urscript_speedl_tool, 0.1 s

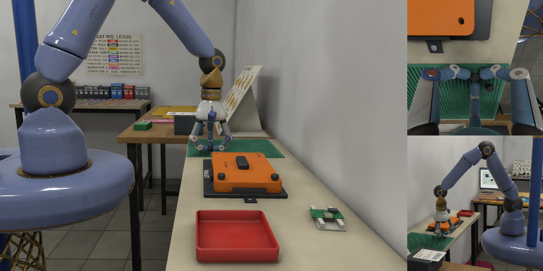R 23 231 839, 0 100 1, -87 0 50, 21, tips 0 -18 133, 16 9 133, -16 9 133. Base. Camera 1047, 0 22 98, 100 -1 0

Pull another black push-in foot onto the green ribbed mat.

speedl(in_tool([0.058, -0.076, -0.151, 0.00, -0.01, 0.09]), a=5)
rq_move(218)
set_thumb([0.000, 0.000, 0.000])
set_index([0.000, 0.000, 0.000])
set_middle([0.000, 0.000, 0.000])
set_base([0.000, 0.000, 0.00])
